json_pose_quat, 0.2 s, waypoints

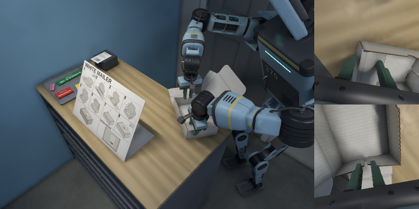R 507 -128 70, 0 -1 -100, 100 -2 0, 20. L 555 75 64, 0 -21 -98, -5 -98 21, 47. Base. Camera 863 635 836, -17 -69 -71, -97 26 -2
{"right": {"position": [0.507, -0.128, 0.070], "rotation": [0.005, 0.716, 0.698, -0.001], "gripper": 0.020}, "left": {"position": [0.555, 0.075, 0.064], "rotation": [0.104, 0.994, -0.023, 0.001], "gripper": 0.047}, "base": [0.000, 0.000, 0.000]}

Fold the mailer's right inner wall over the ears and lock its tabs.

{"right": {"position": [0.506, -0.130, 0.061], "rotation": [0.002, 0.715, 0.699, -0.006], "gripper": 0.023}, "left": {"position": [0.555, 0.074, 0.056], "rotation": [0.053, 0.998, -0.019, 0.001], "gripper": 0.044}}
